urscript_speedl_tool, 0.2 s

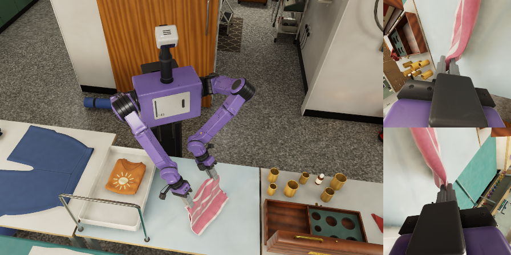R 8 1253 665, 46 81 -36, 64 -58 -50, 5. L 128 1253 819, 46 81 -36, -64 58 50, 11. Base. Camera 2215, 1 73 68, 100 -1 0

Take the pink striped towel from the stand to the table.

speedl(in_tool([-0.002, -0.106, 0.001, -0.06, 0.00, 0.01]), a=5) # right
rq_move(241) # right
speedl(in_tool([0.000, 0.106, -0.001, 0.13, -0.02, 0.01]), a=5) # left
rq_move(233) # left
set_base([0.000, 0.000, 0.00])
